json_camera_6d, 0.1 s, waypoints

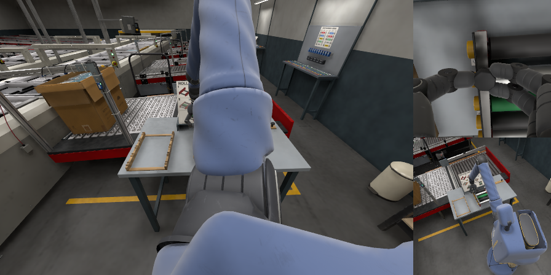R -62 -66 1008, 1 80 60, 100 4 -7, 17, tips 0 -20 157, 15 19 159, -15 20 159. Base. Head -74 37. Camera 653, 0 -80 -60
{"arm": {"position": [-0.062, -0.066, 1.008], "rotation": [0.078, -0.596, 0.799, 0.997, 0.041, -0.066], "gripper": 0.017, "thumb": [0.000, -0.020, 0.157], "index": [0.015, 0.019, 0.159], "middle": [-0.015, 0.020, 0.159]}, "base": [0.000, 0.000, 0.000], "head": [-1.288, 0.640]}

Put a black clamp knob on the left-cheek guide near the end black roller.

{"arm": {"position": [-0.062, -0.062, 1.008], "rotation": [0.533, -0.505, 0.678, 0.846, 0.312, -0.433], "gripper": 0.003, "thumb": [0.000, -0.004, 0.149], "index": [0.015, 0.007, 0.154], "middle": [-0.015, 0.005, 0.152]}, "base": [0.000, 0.000, 0.000], "head": [-1.275, 0.642]}
